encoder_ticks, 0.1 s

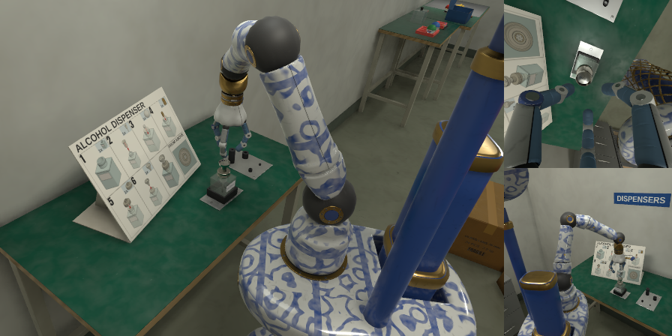R joints -1 26 -63 113 28 58 143, 311 -308 193, 1 0 -100, -77 64 0, 48, tips 0 -32 146, 28 16 147, -28 16 146. Torso joints 533. Base. Camera 226 635 792, 1 -82 -57, -99 -8 10
2042,2340,1327,3337,2364,2704,3680,48,0,-32,146,28,16,147,-28,16,146,533,0,0,2048

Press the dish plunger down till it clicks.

1928,2248,1239,3373,2273,2725,3748,48,0,-32,146,27,16,146,-28,16,146,533,0,0,2048
